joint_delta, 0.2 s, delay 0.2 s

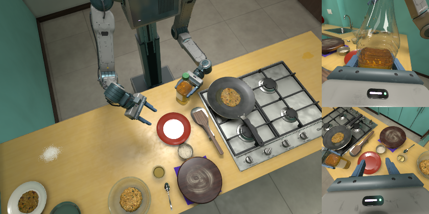R joints 29 17 110 50 -99 155, 631 -220 305, 46 53 -71, 74 -67 -2, 60. L joints -6 -7 106 72 -69 -77, 491 11 147, 41 -90 -12, -91 -41 -1, 79. Torso joints 942. Camera 974 -273 1167, -39 12 -91, 37 93 -4

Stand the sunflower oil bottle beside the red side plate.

R499501503501500501500 L494503471516509469490
